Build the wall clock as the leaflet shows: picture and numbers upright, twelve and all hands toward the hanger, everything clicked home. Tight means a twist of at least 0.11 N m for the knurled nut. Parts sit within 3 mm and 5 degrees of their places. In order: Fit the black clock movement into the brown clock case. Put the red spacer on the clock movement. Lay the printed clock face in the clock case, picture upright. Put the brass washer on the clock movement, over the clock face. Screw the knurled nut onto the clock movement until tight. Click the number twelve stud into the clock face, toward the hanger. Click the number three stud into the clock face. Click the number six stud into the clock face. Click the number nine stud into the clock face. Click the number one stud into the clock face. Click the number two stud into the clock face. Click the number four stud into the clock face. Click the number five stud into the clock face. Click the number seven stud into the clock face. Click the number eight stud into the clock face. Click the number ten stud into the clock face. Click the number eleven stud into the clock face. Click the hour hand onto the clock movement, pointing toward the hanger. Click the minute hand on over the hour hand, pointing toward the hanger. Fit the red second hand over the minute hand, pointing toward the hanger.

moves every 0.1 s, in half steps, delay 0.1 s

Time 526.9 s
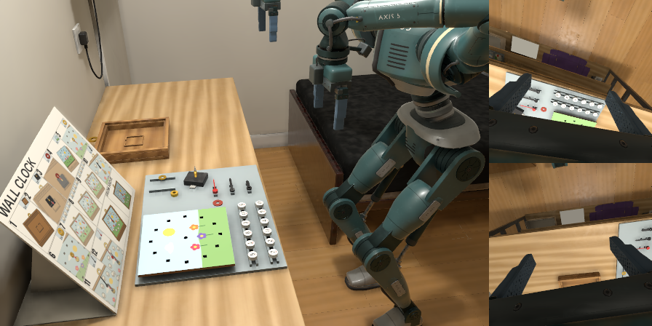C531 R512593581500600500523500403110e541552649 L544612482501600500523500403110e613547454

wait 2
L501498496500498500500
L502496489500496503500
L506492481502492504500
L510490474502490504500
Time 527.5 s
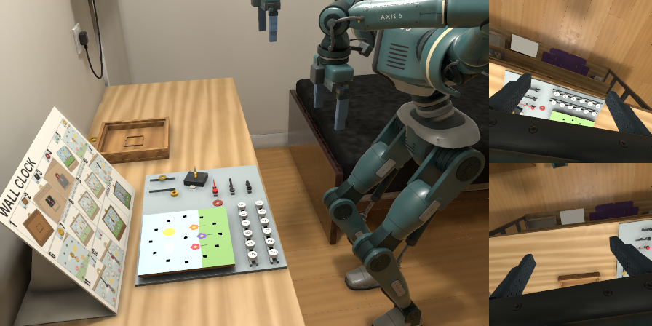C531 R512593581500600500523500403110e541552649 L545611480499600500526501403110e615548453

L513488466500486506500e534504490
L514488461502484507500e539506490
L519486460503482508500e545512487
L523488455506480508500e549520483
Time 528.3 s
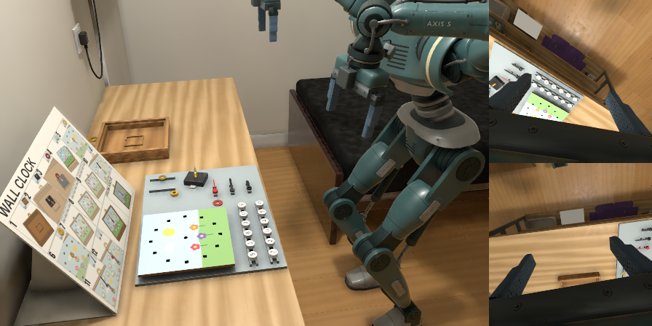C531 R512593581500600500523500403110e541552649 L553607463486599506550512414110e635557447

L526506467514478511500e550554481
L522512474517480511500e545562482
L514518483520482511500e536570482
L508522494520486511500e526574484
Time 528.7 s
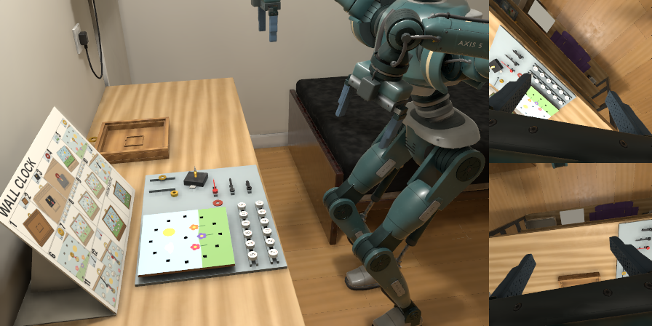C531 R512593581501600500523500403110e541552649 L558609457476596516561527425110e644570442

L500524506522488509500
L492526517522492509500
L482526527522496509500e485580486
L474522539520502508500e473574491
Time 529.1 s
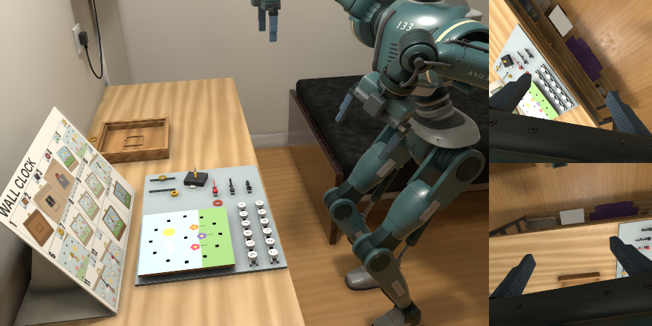C531 R512593581500600500523500403110e541552649 L556614460468590529562543435110e645588439

L472520548519506504500e462568491
L471516555516510501500e446562496
L468512558511514500500e442548498
L472512559507518498500e442536500
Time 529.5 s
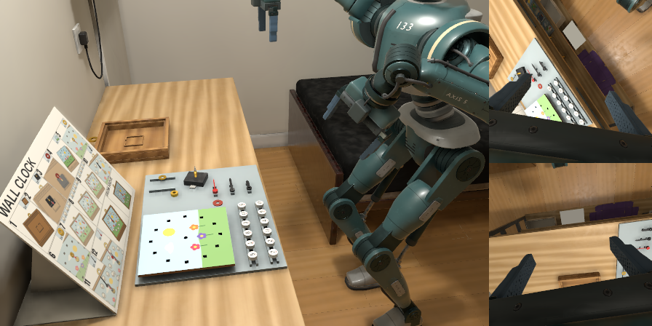C531 R512593581500600500523500403110e541552649 L550618471469586541557551436110e635600439

L474508560504520496500e438526502
L476506557498520493500e429514505
L478502556494522492500e432504505
L482500554493522493500e432494508
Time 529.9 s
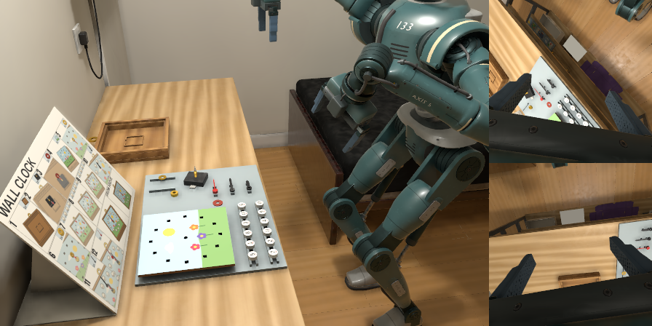C531 R512593581500600500523500403110e541552649 L545619483480587544549548428110e621604439

L483496550489522495500e432488511
L486494547484522493500e438482510
L487492543481520494500e438472513
L488492536480518495500e447466513
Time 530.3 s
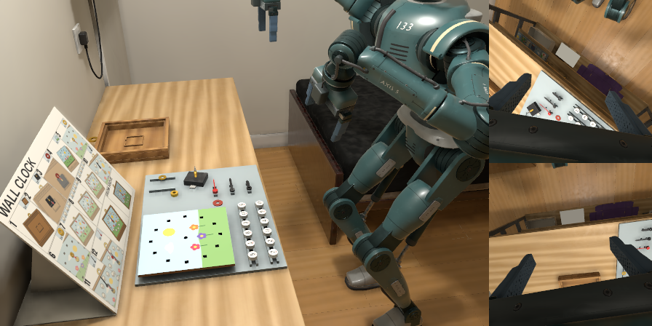C531 R512593581500600500523500403110e541552649 L542618493491592537539538416110e607600442

L491490530480516495500e451462514
L492490526479514496500e455460516
Re501498501 L494488521479512496500e460460517
L495488517479512496500e465460517
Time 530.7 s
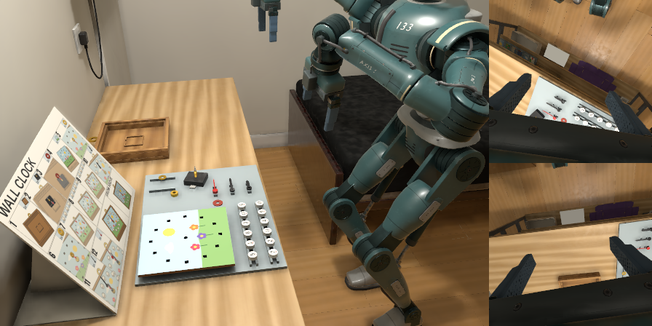C531 R512593581500600500523500403110e541552649 L540616498496597524532524408110e600594444

L496488510479510496500e472460515
L496488507480508498500e475464515
L497488506482506499500e483466512
L499490504484504499500e488470510
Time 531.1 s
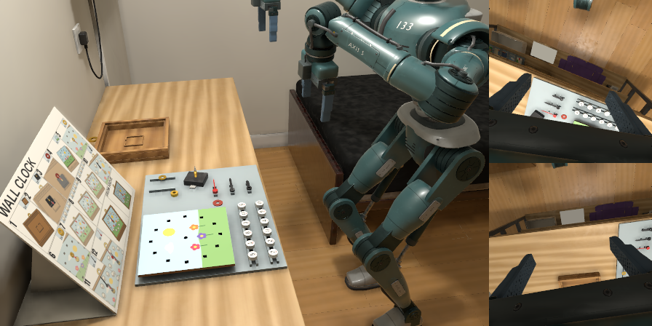C531 R512593581500600500523500403110e541551649 L539613500500600508525508404110e592584448

L499492501487502499500e488480510
L499492499492502500500e493482507
L500496500494502500500
hold
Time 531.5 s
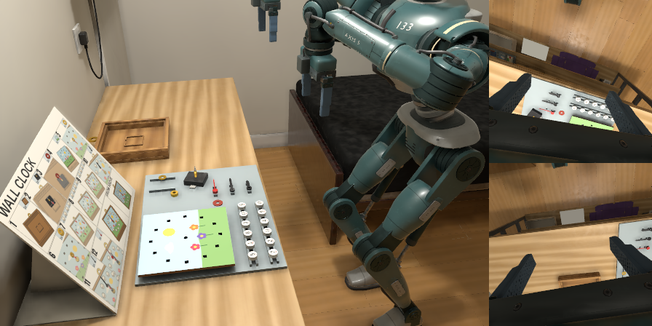C531 R512593581500600500523500403110e541552649 L539612501500600501524501403110e590580450

L500500500497500500500
hold
hold
R500502500
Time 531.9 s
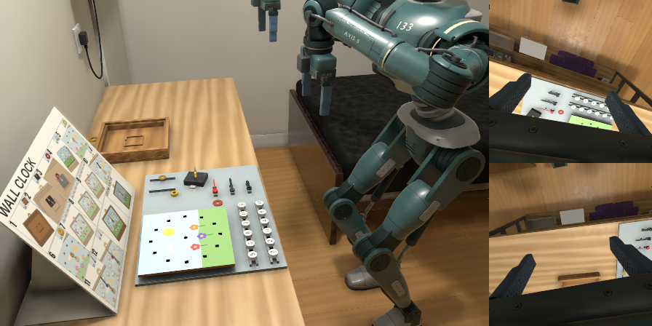C531 R512593581500600500523500403110e541552649 L539612501500600500524500403110e590580450

R500510500e500512500 L500510500e500508500
R500524500e500526500 L500524500e500524500
R500536500e500536500 L500536500e500536500
R500532500e500534500 L500532500e500534500
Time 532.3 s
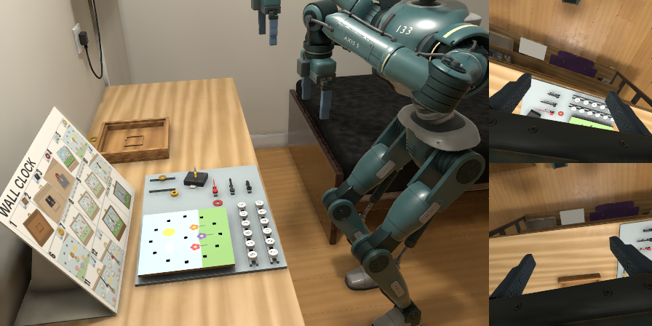C531 R512598581500600500523500403110e541556649 L539616501500600500524500403110e590584450

R500520500 L500520500
hold
R500500500
hold
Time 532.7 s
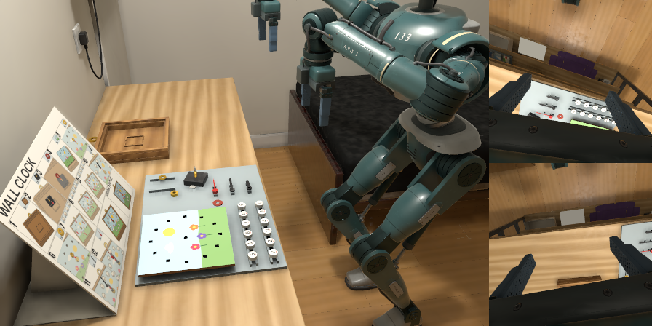C531 R512600581500600500523500403110e541559649 L539619501500600500524500403110e590587450

hold
L500500500
B504502503
B512506511
B523512522
B534517532
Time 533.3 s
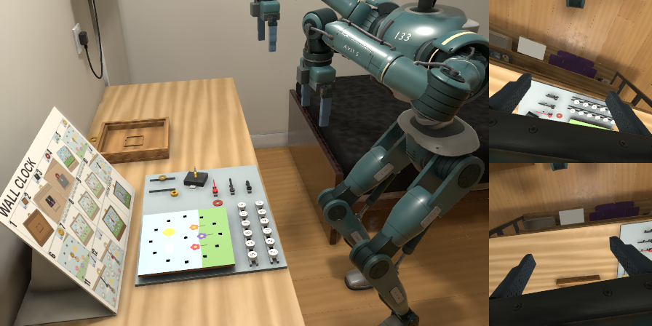C531 R510600577500600500525500403110e534559643 L538619497500600500526500403110e590586446

B543523540
B550527547
B554530552
B557531555
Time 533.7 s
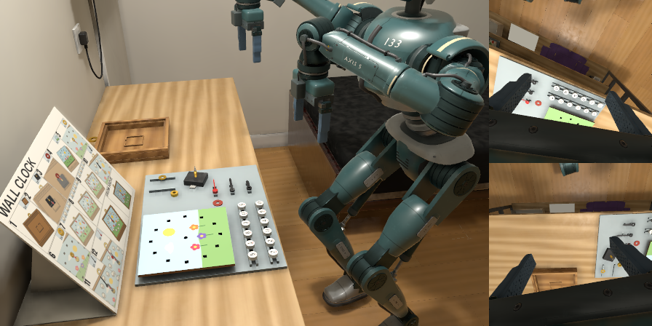C531 R495600548500600500537500407110e510559614 L533619472500600500537500407110e591587426

B558532556
B558532555
B554530551
B548526546
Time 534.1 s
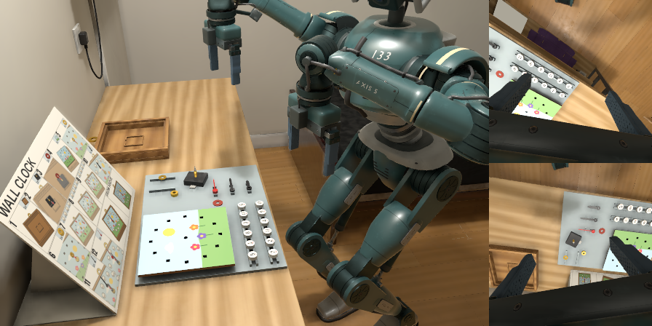C531 R481600507500600501551500414110e485559576 L531619438500600500552500415110e595587403

B540521539
B532516530
B522511521
B511506510
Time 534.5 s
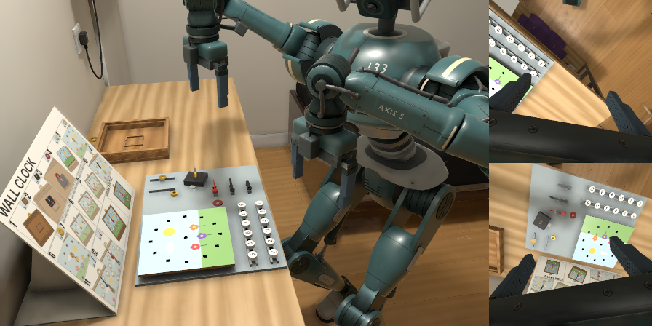C531 R475600479500600501560500420110e473559551 L532619416500600500561500421110e599587390

hold
hold
hold
hold
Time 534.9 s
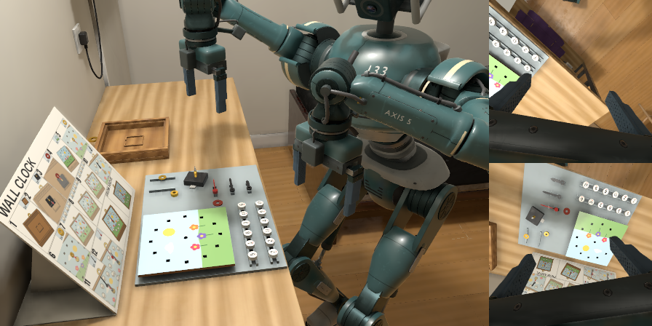C531 R475600477500600500561500421110e473559550 L533619414500600500561500421110e600587389

hold
hold
R496510510500506500466
R489524520500512500500
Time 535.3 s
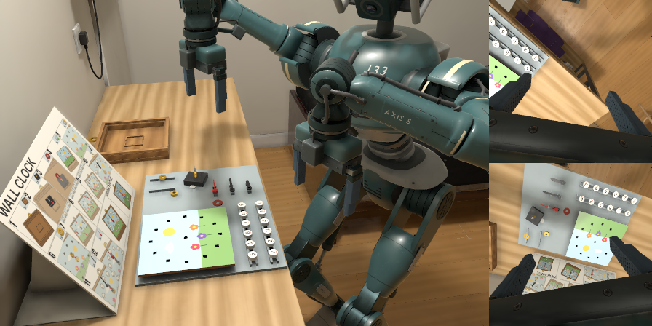C531 R475600477500600500561500420109e473559551 L533619414500600500561500421110e600587389

R483542536500520500500
R479556546500526500500
R473566555500532500500
R471574558500536500500
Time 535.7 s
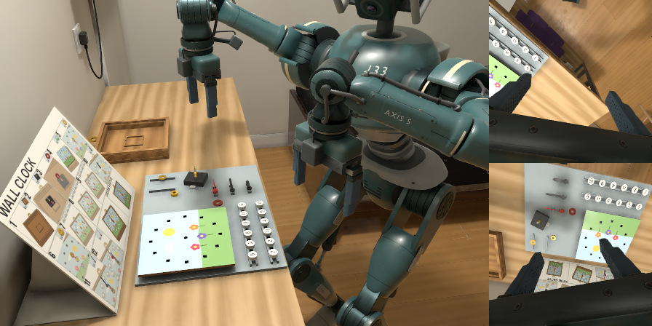C531 R472608483500600500550500413078e471563558 L532619414500600500561500421110e600587389

R472580559500538500500e492534561
R474582557500538500500e496534560
R475584553500536500500e496538554
R476586549500536500500e497540547
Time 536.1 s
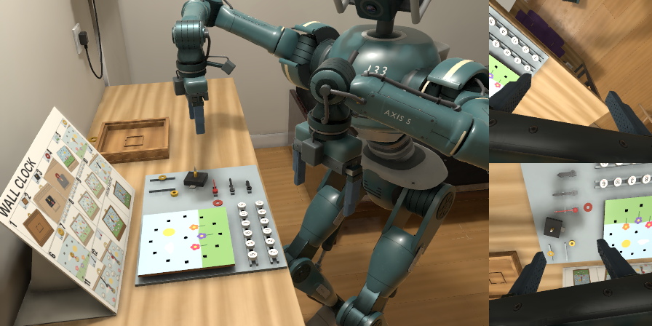C531 R466627497500600500521500402076e469572573 L533619414500600500561500421110e600587389

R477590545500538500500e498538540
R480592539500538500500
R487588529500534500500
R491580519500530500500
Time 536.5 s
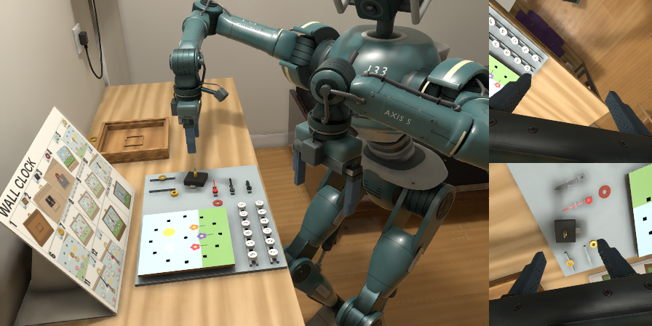C531 R461646506500600500494500400076e468580580 L533619414500600500561500421110e600587389

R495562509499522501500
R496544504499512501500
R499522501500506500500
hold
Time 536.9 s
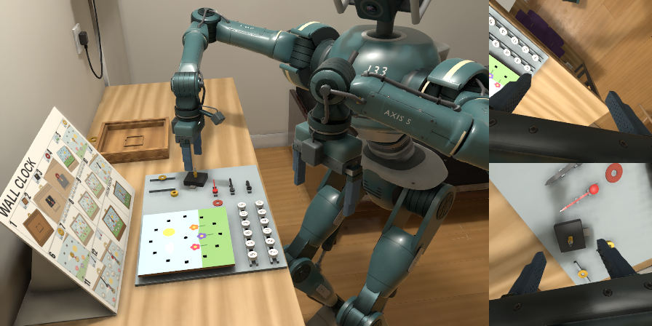C531 R460658508500600500481500402076e467584580 L533619414500600500561500421110e600587389

hold
hold
hold
R500486500
R500476494500498500500
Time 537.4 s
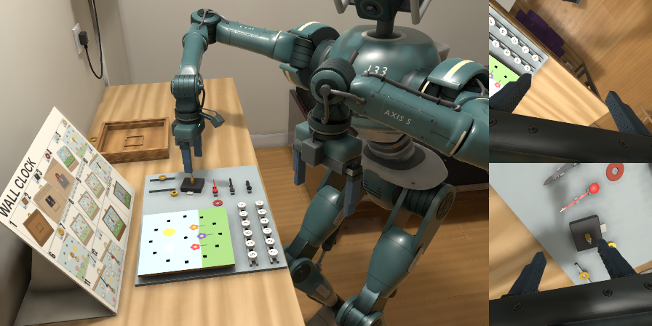C531 R460657508500600500480500402076e467584580 L532619414500600500561500421110e600587389

R498480473500494500500
R494496453501490501500e489484451
R496514461501492501500e490488455
R498522479500494500500e494502475
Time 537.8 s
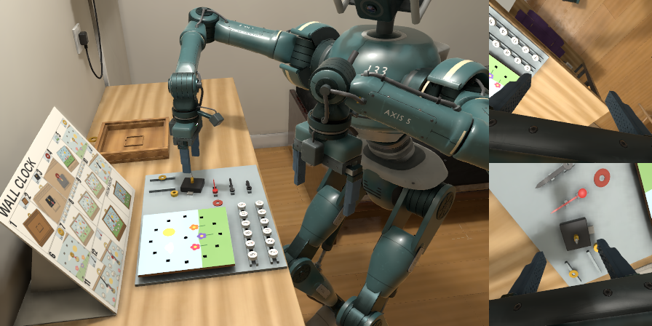C531 R460656501500600501485501401076e466581573 L532619414500600500561500421110e600587389

R498518496
R499506499
hold
hold
R500516500
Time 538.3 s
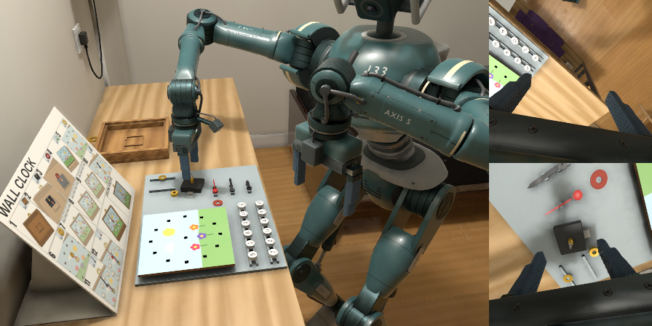C531 R459658500500600500487500401076e465582572 L533619414500600500561500421110e600587389

R500532500
R500546500
R500548500
R500540500
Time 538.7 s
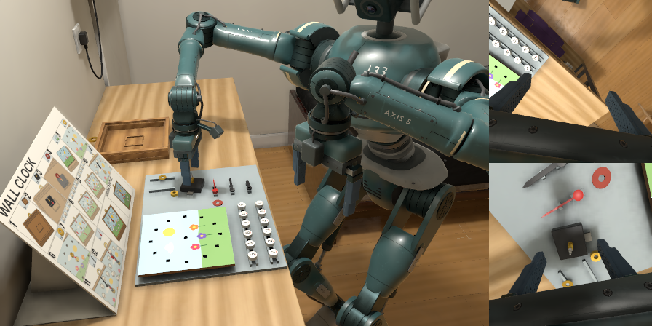C531 R460665500500600500487500401076e464586571 L532619414500600500561500421110e600587389

R500528500
R500514500
R500506500
hold
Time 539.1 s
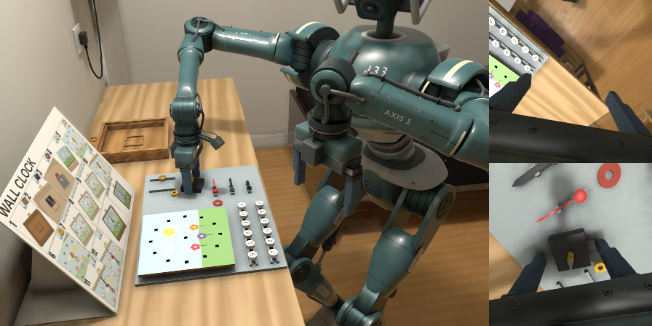C531 R460670500500600500487500401076e464588570 L532619414500600500561500421110e600587389

hold
R500500500500500500460
R500500500500500500460
R500500500500500500460
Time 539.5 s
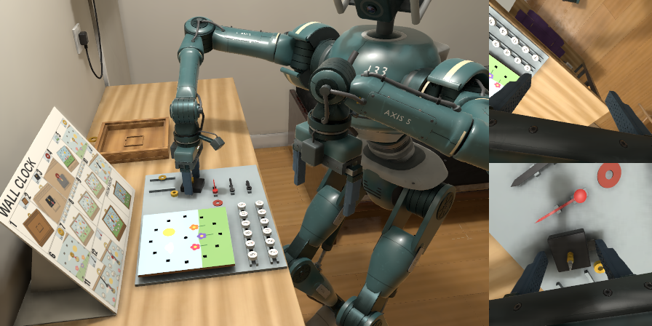C531 R460670500500600500487500401062e464588570 L533619414500600500561500421110e600587389

R500498500500500500460
R500498500500500500460
R500500500500500500490
R500500500500500500490
R500500500500500500490
hold
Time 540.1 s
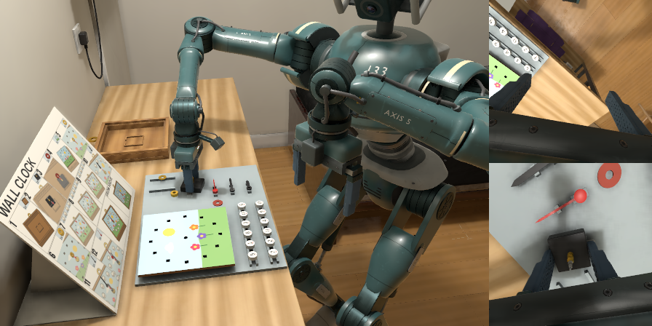C531 R460670500500600500487500401049e464588570 L532619414500600500561500421110e600587389

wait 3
R500484500500502500500
R499464501500504500500
R490440510500516500500e509470520
R480426525500530500500
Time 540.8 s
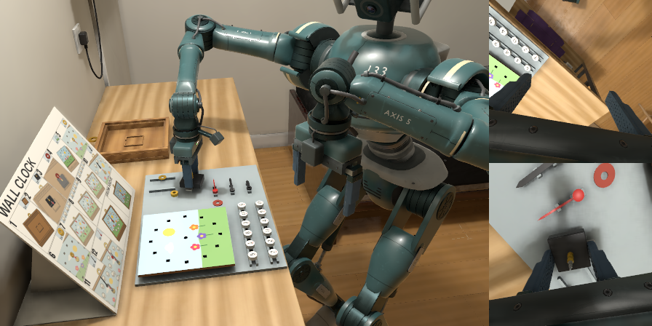C531 R459665501500600500484500401049e464586571 L532619414500600500561500421110e600587389

R456428552500542500500
R435442579500550500500
R421464596499554499500
R416482602500554500500
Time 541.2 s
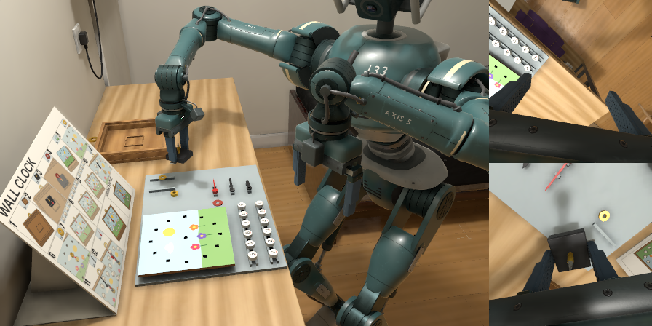C531 R447651516500600499449500414049e470584586 L532619414500600500561500421110e600587389

R411494603500552500500
R411498603500552500500e523514546
R413500605501554499500e518510533
R413500605503554500500e513510524
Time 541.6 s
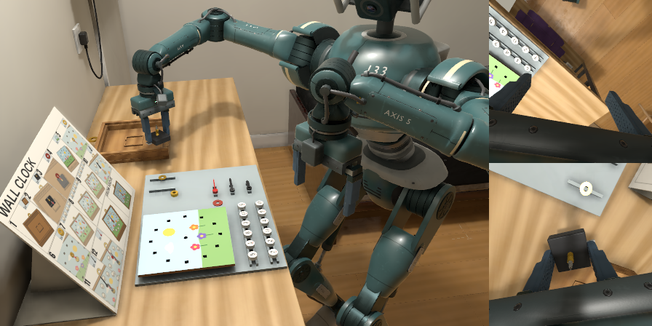C531 R428650537501600499420500439049e474587596 L532619414500600500561500421110e600587389

R411500603501552501500e506506511
R414500600501552501500
R422500589501546501500
R436502574501538501500e491512489
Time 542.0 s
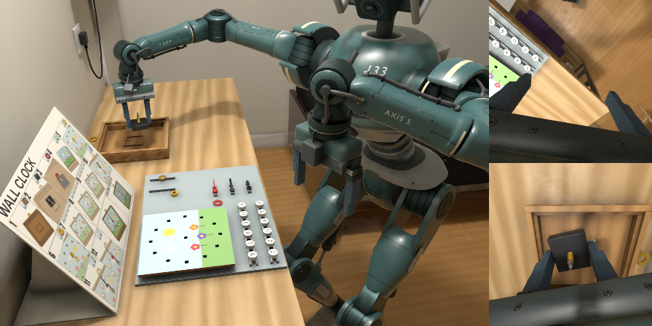C531 R411650558501600500404501473049e475589597 L533619414500600500561500421110e600587389

R455504551501526501500
R471508531501516501500
R486504512
R494502503500502500500
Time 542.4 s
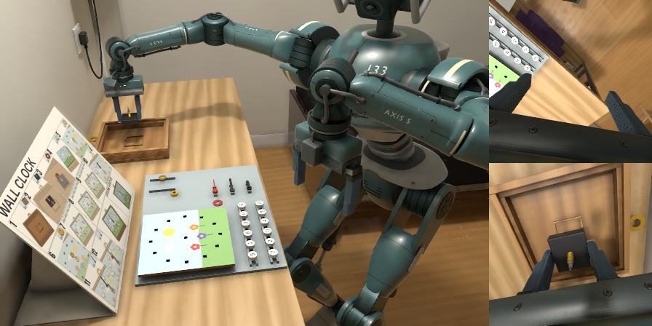C531 R404651566500600500401500486049e473590595 L532619414500600500561500421110e600586389

R500500500
hold
R501502499
R501514499
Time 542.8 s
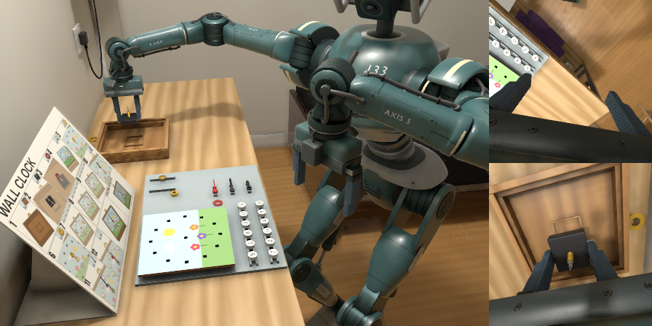C531 R404651566501600500401501486049e473590595 L532619414500600500561500421110e600586389

R503530497501500501500
R504544498
R504552498501500501500
R503548500
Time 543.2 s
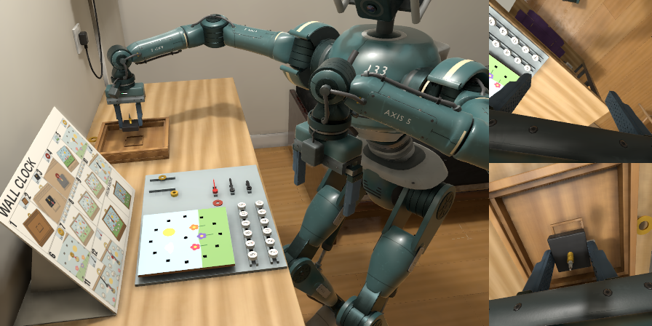C531 R405660566500600501401500486049e473592595 L533619414500600500561500421110e600586389

R500538500
R500526500
R499518499
hold
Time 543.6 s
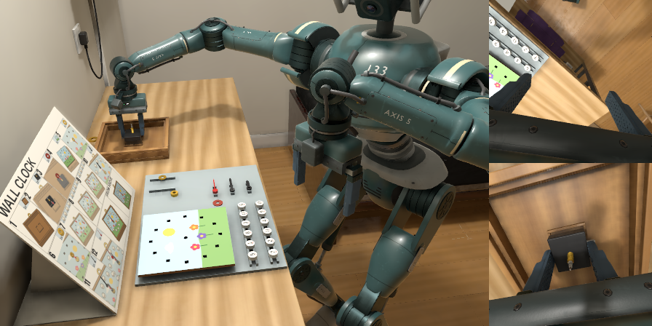C531 R405666566500600501401500486049e472594595 L532619414500600500561500421110e600586389

R500502500
hold
hold
R500504503
R500508503501500499500
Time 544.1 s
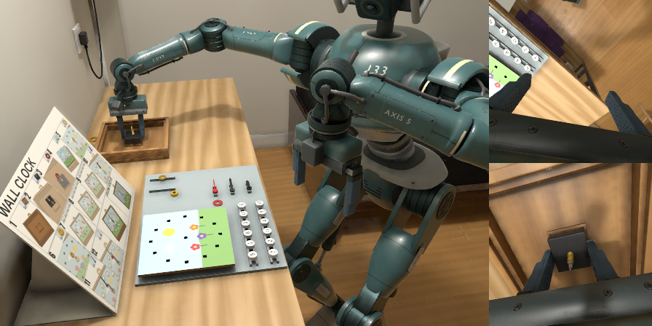C531 R405667566500600501401500486049e472594595 L532619414500600500561500421110e600586389

R500510503
R500508500
R500506500
R500504500
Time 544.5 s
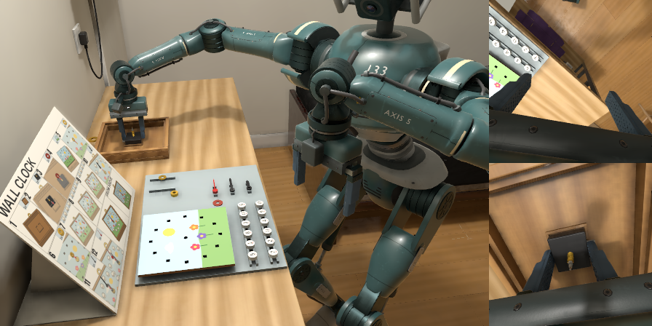C531 R405669566500600502401500486049e472595594 L532619414500600500561500421110e600586389

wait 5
R501500501
hold
hold
R501506501
R501512501
R501516501
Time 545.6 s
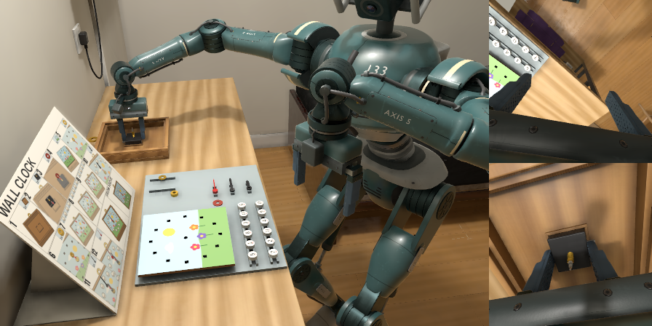C531 R405669566500600501401500486049e472595594 L533619414500600500561500421110e600586389

R501522501
hold
hold
R502512504
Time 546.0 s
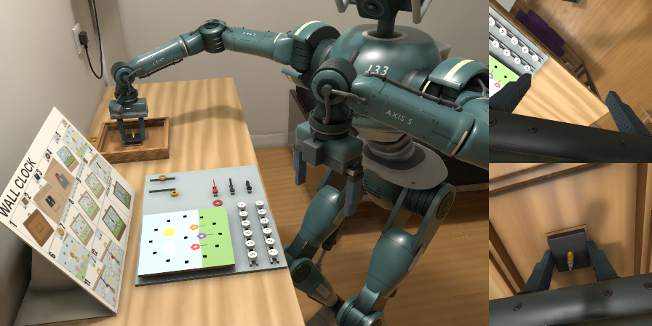C531 R405669566500600501401500486049e472595594 L533619414500600500561500421110e600586389

R503506503
R503500503
R503498503
hold
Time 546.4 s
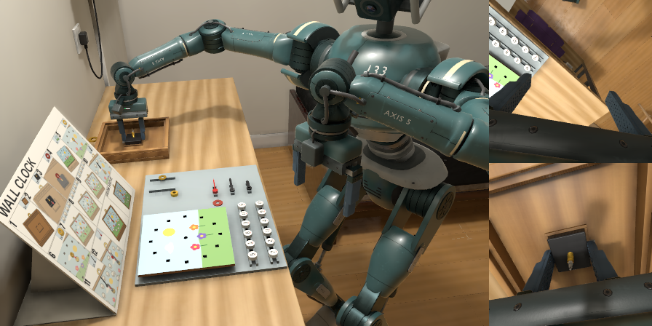C531 R405669566500600501401500486049e472595594 L532619414500600500561500421110e600587389

R501496501
hold
hold
R500498500500500500512
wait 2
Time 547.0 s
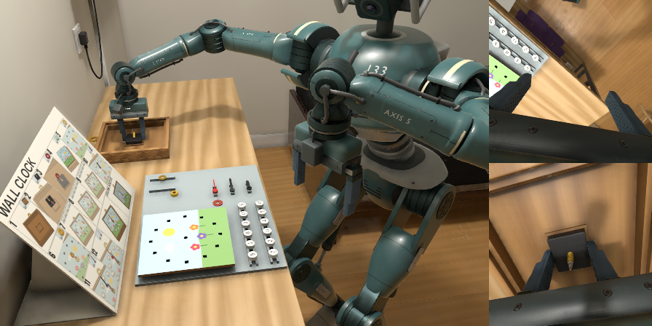C531 R405669567500600501401500486054e472595594 L532619414500600500561500421110e600586389

hold
R500500500
hold
hold
R500484500
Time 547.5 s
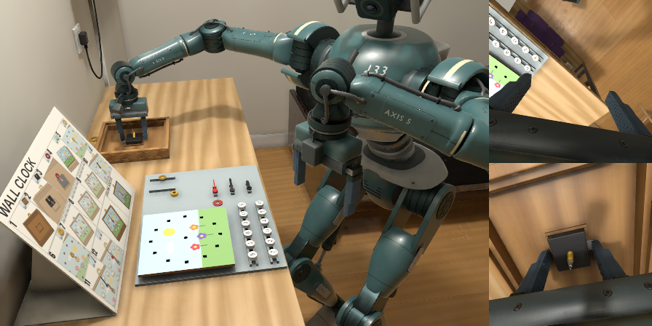C531 R405669567500600501401500486061e472595594 L532619414500600500561500421110e600586389

R501464499
R508438491500496500500
R521426478500490500500e509478514
R546434448500482500500e512478517
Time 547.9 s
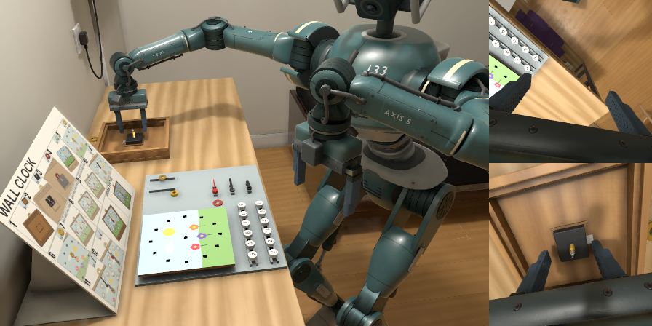C531 R407658564500600501401500483061e474592597 L532619414500600500561500421110e600586389

R571454418501476499500
R586476402501474499500
R589490397500474500500
R590498395499474499500
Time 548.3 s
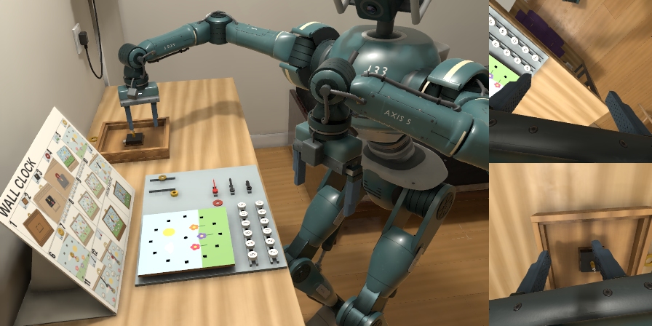C531 R423651545499600502406500466061e475590599 L533619414500600500561500421110e600587389

R591500394500474497500e485482472
R591502394500474497500e480478462
R593502392499474499500e476478450
R593502392499474499500e473482439
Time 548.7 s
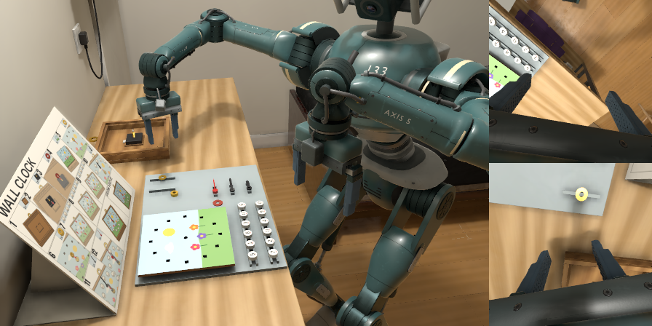C531 R442651524500600501414501449061e472586591 L532619414500600500561500421110e600587389

R591502394499474499500e472478427
R590502395499474499500e475474419
R591504397499474499500
R591512397499474499500
